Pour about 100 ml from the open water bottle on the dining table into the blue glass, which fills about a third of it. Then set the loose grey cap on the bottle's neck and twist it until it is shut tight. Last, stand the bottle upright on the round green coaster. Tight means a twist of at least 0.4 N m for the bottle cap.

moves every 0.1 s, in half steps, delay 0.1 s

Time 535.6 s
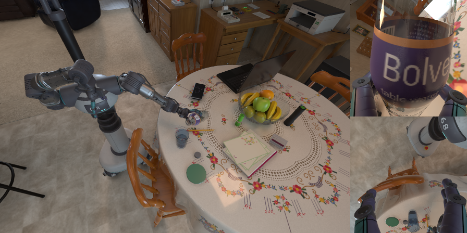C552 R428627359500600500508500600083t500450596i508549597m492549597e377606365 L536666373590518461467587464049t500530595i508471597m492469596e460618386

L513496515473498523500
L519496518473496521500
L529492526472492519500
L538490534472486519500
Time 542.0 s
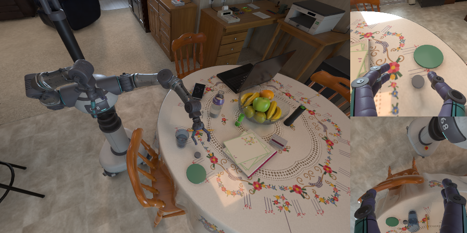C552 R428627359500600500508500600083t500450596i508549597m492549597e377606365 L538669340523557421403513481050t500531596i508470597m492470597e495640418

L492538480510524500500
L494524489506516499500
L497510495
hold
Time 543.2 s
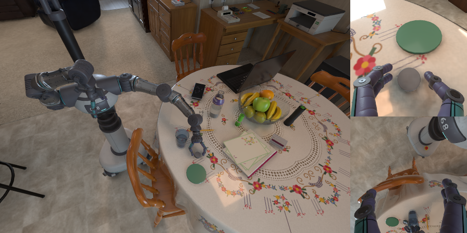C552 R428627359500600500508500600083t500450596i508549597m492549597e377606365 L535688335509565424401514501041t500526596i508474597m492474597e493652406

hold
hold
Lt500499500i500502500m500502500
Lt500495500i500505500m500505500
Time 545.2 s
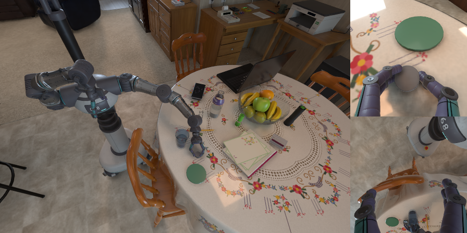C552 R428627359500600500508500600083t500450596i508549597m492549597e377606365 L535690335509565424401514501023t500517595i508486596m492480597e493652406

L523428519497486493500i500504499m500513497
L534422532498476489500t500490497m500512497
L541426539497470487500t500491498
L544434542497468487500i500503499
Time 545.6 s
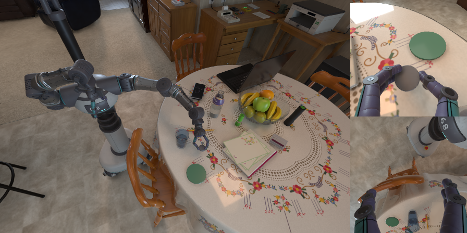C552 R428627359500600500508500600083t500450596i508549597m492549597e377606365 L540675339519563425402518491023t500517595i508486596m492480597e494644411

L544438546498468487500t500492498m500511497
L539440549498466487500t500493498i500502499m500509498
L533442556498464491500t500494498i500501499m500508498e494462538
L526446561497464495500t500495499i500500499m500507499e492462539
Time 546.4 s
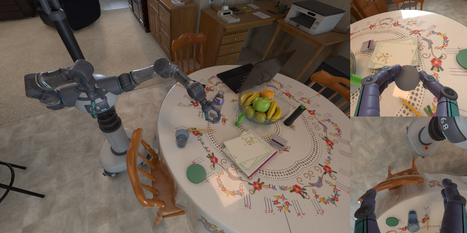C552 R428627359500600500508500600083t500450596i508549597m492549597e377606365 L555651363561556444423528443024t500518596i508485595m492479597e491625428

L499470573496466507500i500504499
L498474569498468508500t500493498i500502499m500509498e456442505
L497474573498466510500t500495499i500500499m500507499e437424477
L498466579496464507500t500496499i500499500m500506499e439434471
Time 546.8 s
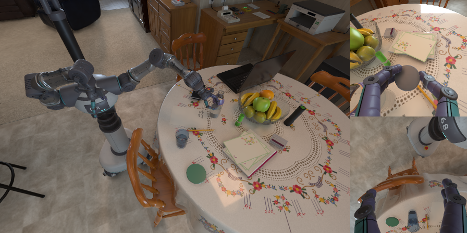C552 R428627359500600500508500600083t500450596i508549597m492549597e377606365 L555645380570559460438522425024t500518596i508486596m492480597e484615434

L500466582496464507500t500497499e450456475
L500470578496464507500t500495499i500501500m500509498e463470482
L499474563496470507500t500494499i500502500e474480487
L498480549497478505500t500492498i500503499m500511497e484488491
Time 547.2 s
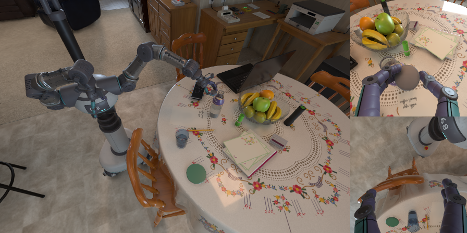C552 R428627359500600500508500600083t500450596i508549597m492549597e377606365 L555638397575562478460516410025t500518596i508485596m492479597e472604429

L500490529499488504500t500493498m500509498
Lt500495498i500501499m500507498
L500500500500498500500t500496499i500499500m500506499
hold
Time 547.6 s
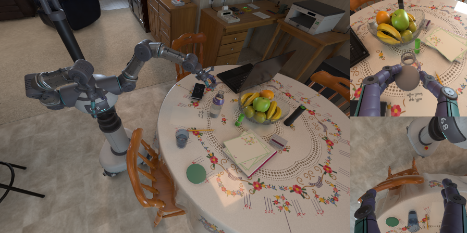C552 R428627359500600500508500600083t500450596i508549597m492549597e377606365 L555635404575565485469514406024t500518596i508486596m492480597e470603428

Lt500493499i500502500m500510498
Lt500489497i500505499m500513497
L517500497
L538504492t500492498i500503499m500510498
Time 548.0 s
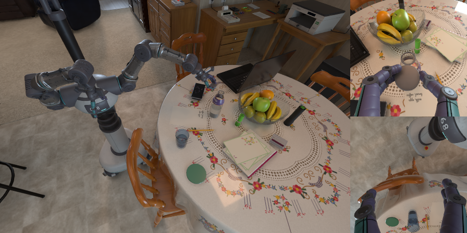C552 R428627359500600500508500600083t500450596i508549597m492549597e377606365 L555635404575564485470514406024t500518596i508486596m492480597e470603428

L549508488t500494498i500501499m500508498
L549508488t500496499i500501500m500507499
L536510493t500497499i500499500m500506499
L521512498
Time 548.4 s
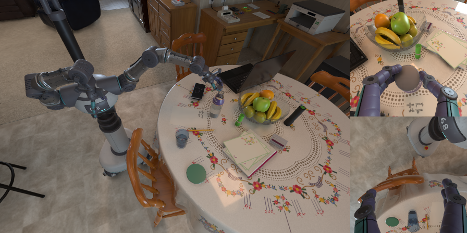C552 R428627359500600500508500600083t500450596i508549597m492549597e377606365 L565636402575565485470514406024t500518596i508486596m492480597e479611424

L508514500
L502516498t500496499m500508498
L500514500t500493499i500502500m500509498
L498512500t500492498i500503499m500510497
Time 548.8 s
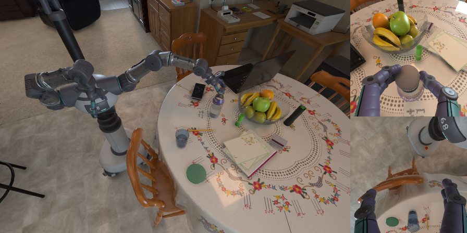C552 R428627359500600500508500600083t500450596i508549597m492549597e377606365 L568640401575564485469514406025t500519596i508485596m492480597e482614424

L498508500
Lt500494498i500501499m500508498
Lt500496499i500501500m500507499
Lt500495499
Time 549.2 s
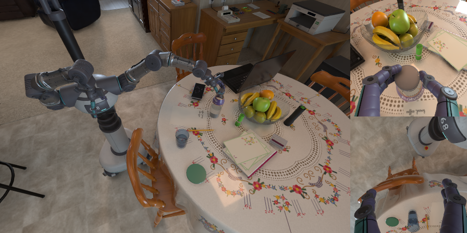C552 R428627359500600500508500600083t500450596i508549597m492549597e377606365 L567641401575564485470514406024t500518596i508486596m492480597e482613424

Lt500492498i500504500m500511498
L500502500t500491497i500505499m500512497
L500500500t500493498i500504499m500510498
Lt500497499i500501499m500504499
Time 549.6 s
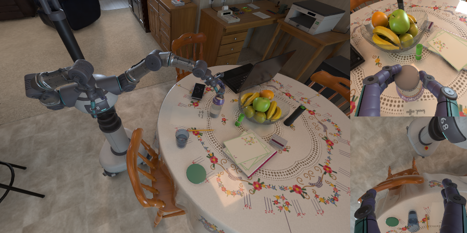C552 R428627359500600500508500600083t500450596i508549597m492549597e377606365 L567641401575564485470514406024t500518596i508486596m492480597e482613424

L500500500t500501500i500499500m500499500
hold
Lt500501500i500498500m500499500
Lt500501500m500499500
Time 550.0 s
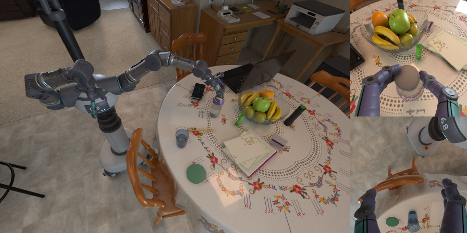C552 R428627359500600500508500600083t500450596i508549597m492549597e377606365 L567641401575564485470514406026t500519596i508485596m492478597e482613424

Lt500503500i500496500m500497500
Lt500507500i500490501m500494500
Lt500509500i500484501m500492500
Lt500509500i500483500m500492500
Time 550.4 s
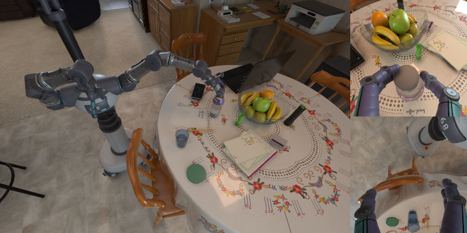C552 R428627359500600500508500600083t500450596i508549597m492549597e377606365 L567641401575564485470514406031t500522596i508482596m492476597e482613424

Li500492500m500496500
L500498500i500498500m500499500
Lt500502500i500501500
L485498503499500496500t500505500i500497500m500497500
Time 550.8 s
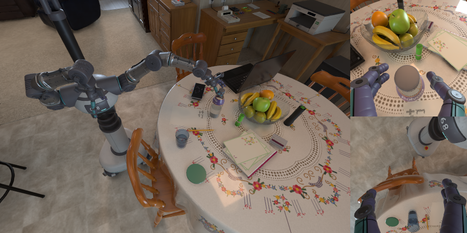C552 R428627359500600500508500600083t500450596i508549597m492549597e377606365 L567641401575564485470514406050t500530596i508469597m492469597e482613424

L466500507500500492500t500508500i500493500m500493500
L459510510496500489500t500511500i500490500m500490500
L463530513495500487500t500511500i500489500m500488500
L471546514493502486500t500510500i500490500m500490500
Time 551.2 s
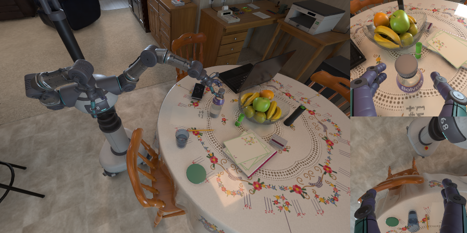C552 R428627359500600500508500600083t500450596i508549597m492549597e377606365 L562642403578560484470514406062t500537596i508464597m492464597e476607425

L477554514491502486500
L482560510489502483500
L488562510489502483500
L499556506489502485500
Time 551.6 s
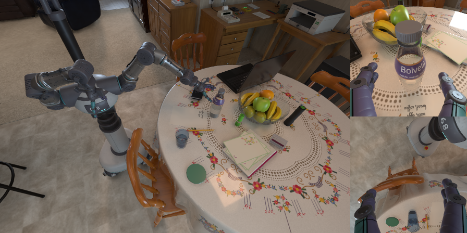C552 R428627359500600500508500600083t500450596i508549597m492549597e377606365 L556653405584549479470511405082t500547596i508454597m492454597e473605423

L512548500489504485500
L522536494489504485500e534534493
L529528490490504490500
L533522488489504492500
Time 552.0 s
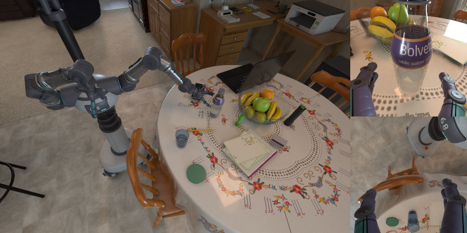C552 R428627359500600500508500600083t500450596i508549597m492549597e377606365 L559664405589538474469506405082t500547596i508454597m492454597e479611422

L535516487491504492500
L535514487491504492500
L533512488491504492500
L522508494
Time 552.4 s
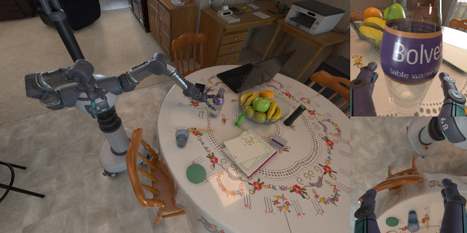C552 R428627359500600500508500600083t500450596i508549597m492549597e377606365 L566668402590530468466501406082t500547596i508454597m492454597e486619423

hold
hold
Lt500499500i500501500
Lt500495500i500505500m500504500
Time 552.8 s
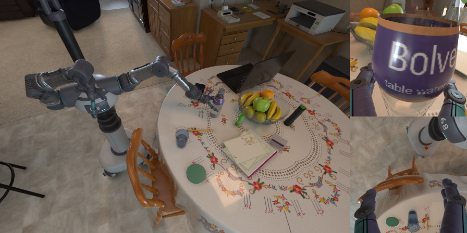C552 R428627359500600500508500600083t500450596i508549597m492549597e377606365 L569669401590528467466500406082t500547596i508454597m492454597e488622424

hold
Lt500496500i500505500
Lt500497500i500505500m500504500
Li500505500
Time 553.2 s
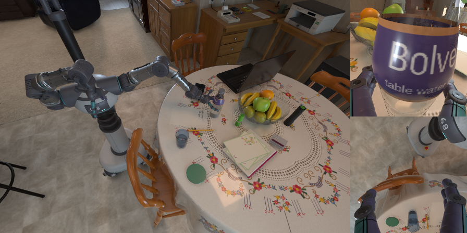C552 R428627359500600500508500600083t500450596i508549597m492549597e377606365 L569669402590528467466500406073t500542596i508459597m492458597e488622424

Lt500498500i500505500m500504500
Lt500497500i500505500m500504500
Li500505500
Lt500497500i500505500m500504500
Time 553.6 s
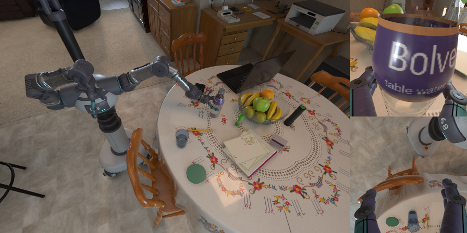C552 R428627359500600500508500600083t500450596i508549597m492549597e377606365 L569669401590528467466500406066t500540596i508464597m492462597e488622424

Lt500497500i500505500m500504500
Lt500497500i500505500
Lt500497500i500505500m500504500
Lt500501500i500499500m500504500
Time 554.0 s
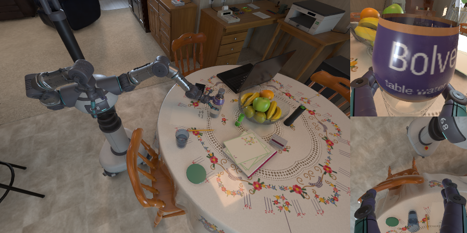C552 R428627359500600500508500600083t500450596i508549597m492549597e377606365 L569669402590528467466500406058t500537596i508469597m492466597e488622424

hold
Lt500494500i500505500
Lt500473496i500520497m500517498
Lt500458486i500532491m500530493
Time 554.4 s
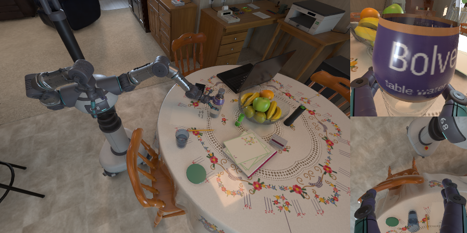C552 R428627359500600500508500600083t500450596i508549597m492549597e377606365 L569669402590528467466500406058t500537596i508468597m492467597e488622424

Lt500456480i500536487m500536489
Lt500458481i500536487m500536489
Lt500459479i500538485m500538487
hold
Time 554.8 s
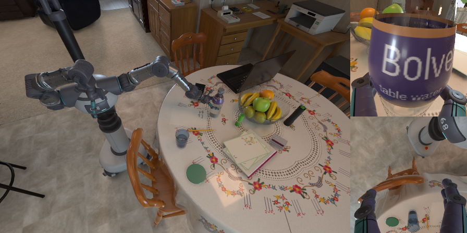C552 R428627359500600500508500600083t500450596i508549597m492549597e377606365 L569669401590528467466500406048t500530595i508471596m492469597e488622424

Lt500460480
R500500500500498500500t500501500i500499500m500499500 L500498500
R504496503496492499500t500504500i500496500m500496500 L492476498500504498500
R507492506493482496500t500508500i500492500m500492500 L483452494503510496500
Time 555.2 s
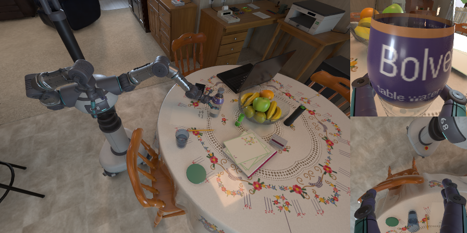C552 R428627359500600500507500600083t500450596i508549597m492549597e377606365 L569669401590528467466500406047t500529595i508471596m492469597e488622424

R509488508491474494500t500510500i500490500m500490500 L463454490507520495500e475460513
R511488506489470492500t500511500i500489500m500489500 L446474483509530494500t500464481i500531487m500532487e473464503
R513486507487468491500t500509500i500490500m500490500 L440490482512534492500e475472493
R513486509486466491500t500507500i500496500m500496500 L439496481512536490500e479478485
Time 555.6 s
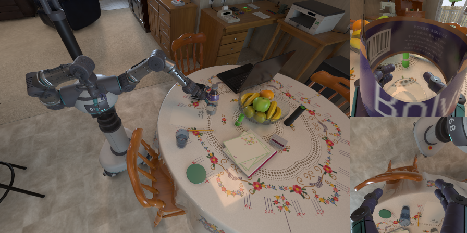C552 R430625360505600494490506599067t500461596i508538597m492538597e378605366 L562661399586526455452506412039t500525594i508477595m492474597e483614426

R513486509486466491500i500496500m500496500 L437496481510536490500e478480477
R513486507487466491500t500502501i500494500m500494500 L437496481512536492500e480484469
R513486507487466493500t500494500i500500499m500500499 L439496481512536492500t500465483m500533487e479488463
R513486509487466493500t500498500i500499500m500499500 L439496479512536492500e482492460
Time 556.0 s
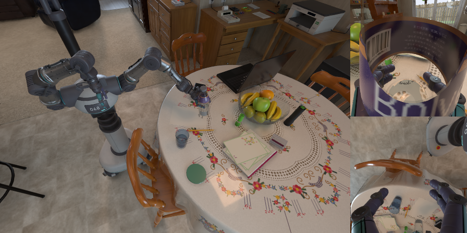C552 R433622361514598486466518592054t500467597i508532597m492532597e377604368 L548661395573526436432517429038t500525594i508477595m492474597e478610421

R513486509487466491500t500502499 L437496479512536490500e481490472
R513486507487466491500t500517498i500488499m500488499 L435494478510536490500e480488488
R513486509487468491500t500501499i500499500m500499500 L435490478510536492500
R513486509487468491500t500499500i500502500m500502500 L433488476510536492500
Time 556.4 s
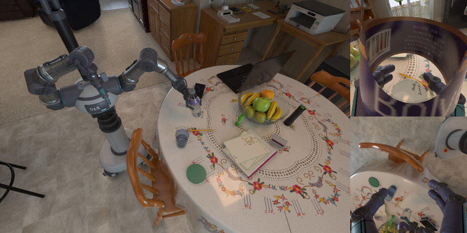C552 R436619363524595482444529578050t500469596i508530597m492530597e377604369 L533660390555527421417527452038t500525594i508477595m492474597e474607415

R511486506487466491500i500506500m500506500 L432486474510536490500e472486476
R513486507487466491500t500498500 L430486471508536489500e468490465
R513486507487466491500 L428486471508536491500e466488475
R513486509487466493500 L426482471508536491500e462486486
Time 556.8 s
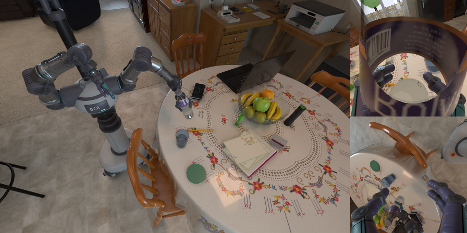C552 R439616364535592480429540558052t500468596i508531597m492531597e376603369 L518658384534530411409536478038t500525594i508477595m492474597e467604411

R513486507487466493500 L425478468506538489500e458484487
R513486507487466491500 L423478468506538489500e454482495
R513486507487468491500 L421476465506536491500e451480502
R513486507489468492500 L419474465506536491500
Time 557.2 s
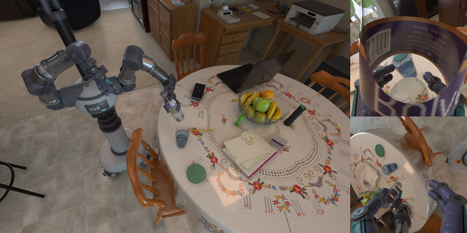C552 R443613366545587482419549534052t500468596i508531597m492531597e376603368 L501654377510533406410543506038t500525594i508477595m492474597e458601408

R511490506491472494500 L420472463506538491500
R507492504493480494500 L416470460504538491500
R504494503495488497500 L414468460504536491500
L414468462504536491500
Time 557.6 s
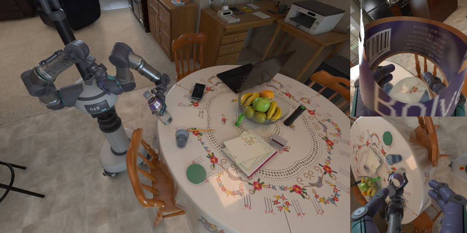C552 R445610367553584486417554513052t500468596i508531597m492531597e376604367 L483648369486537408419549532038t500525594i508477595m492474597e445598407

L427472467502532492500
L446478475501524494500
L470486486500514498500
L489494496
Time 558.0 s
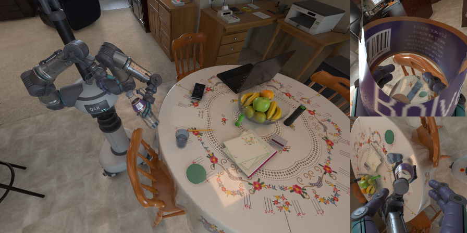C552 R445610367553583486417555511052t500468596i508531597m492531597e376604367 L466642361468540414431552550038t500525594i508477595m492474597e433597406

hold
hold
R516510509495504503500t500502500i500499500m500499500
R533520517490506508500t500505500i500495500m500495500
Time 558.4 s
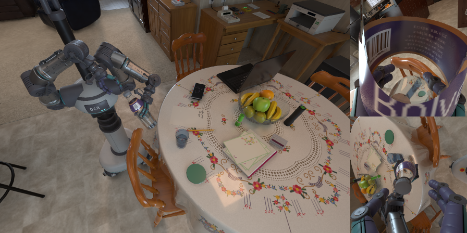C552 R445610367553583486417555511052t500468596i508531597m492531597e376604367 L465642361466540415432552552038t500525594i508477595m492474597e432597406

R541524521490508510500t500507500
R538526516492508509500t500521496i500484498m500484498 L500498500500500498500
R527524508495504505500t500499500i500498500m500498500
R516520501498502502500t500497500
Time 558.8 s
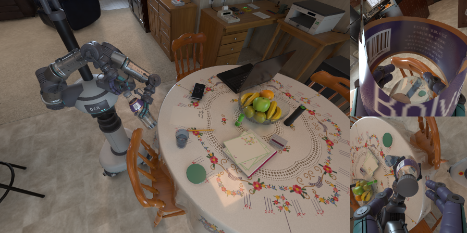C552 R453615371547586477414550512038t500476596i508526597m492526597e385606375 L465642361466540415432552552038t500525594i508477595m492474597e432598406

R508512500t500491501
hold
R500500500t500499500
hold
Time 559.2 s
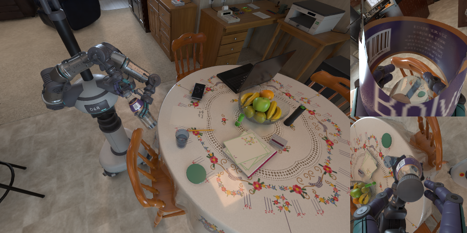C552 R456618371546586476414549513042t500473596i508526597m492526597e387607375 L465642361466541415433552552038t500525594i508477595m492474597e432598406

hold
R496496497
R493494496t500502500i500498500m500498500
Rt500505500i500495500m500495500 Li500531488m500533486
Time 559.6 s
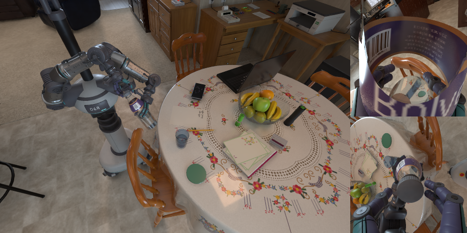C552 R455618371546586476414550513042t500473596i508526597m492526597e387607375 L465642361466541415432552552038t500525594i508477595m492474597e432598406

hold
Rt500505500i500495500m500495500
Rt500505500i500495500m500495500
Rt500505500i500495500m500495500
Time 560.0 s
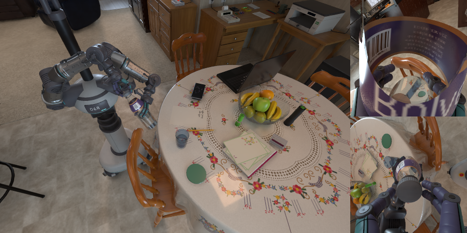C552 R455618370546586476414550513033t500477596i508522597m492522597e386607375 L465642361466541415432552552038t500525594i508477595m492474597e432598406

Rt500505500i500495500m500495500
Rt500501500i500499500m500499500
Rt500517494i500487496m500487496
Rt500531482i500475489m500475489
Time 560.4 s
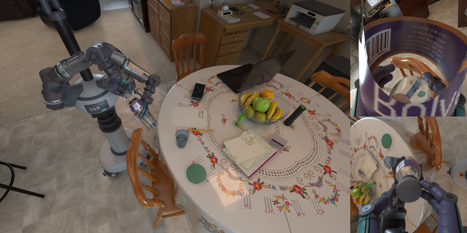C552 R455618370546586476414549513028t500480596i508520597m492519597e386607375 L465642361466541415432552552038t500525594i508477595m492474597e432598406

Rt500537471i500467482m500468482
hold
Rt500535472i500466481m500469483
Rt500534473
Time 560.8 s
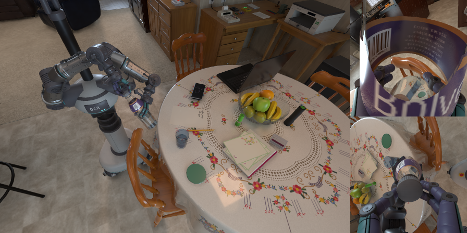C552 R455618370546586476414549513023t500484595i508519597m492517596e386607375 L465642361466541415433552552038t500525594i508477596m492474597e432598406

Ri500466480
hold
hold
R498498500
